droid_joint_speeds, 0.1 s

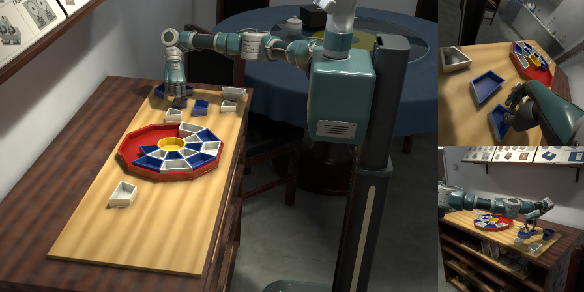R joints 74 47 -71 39 111 -102 -115, 566 -382 53, 1 0 -100, -31 95 0, 14, tips 15 32 124, 23 61 126, 6 62 125, -10 40 66, -21 39 60. Torso joints 655. Base. Camera 168 1489 944, 11 -86 -49, -99 -15 3

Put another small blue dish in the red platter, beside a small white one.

[-0.06, 0.00, 0.03, -0.01, 0.00, 0.05, -0.05, 0.90, 0.000, 0.021, 0.000, 0.000, -0.025, 0.000, 0.000, -0.020, 0.000, 0.000, 0.000, 0.000, 0.000, 0.000, 0.000, 0.000, 0.000, 0.000, 0.00]
